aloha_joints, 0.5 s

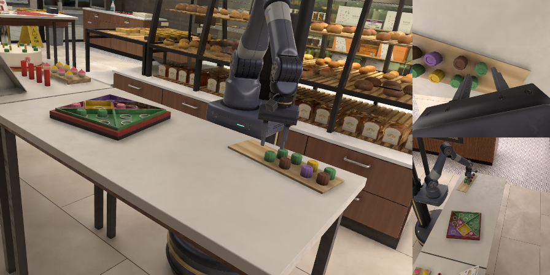R joints -46 38 93 0 50 20, 359 315 887, 0 0 -100, 45 -89 0, 46. Torso joints 491. Base. Camera 1285 745 1269, -75 -55 -36, -62 78 11
[-0.811, 0.660, 1.622, 0.001, 0.865, 0.344, 0.42, 0.491, 0.000, 0.000, 0.000]

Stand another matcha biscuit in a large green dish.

[-0.811, 0.709, 1.635, 0.001, 0.803, 0.344, 0.42, 0.491, 0.000, 0.000, 0.000]
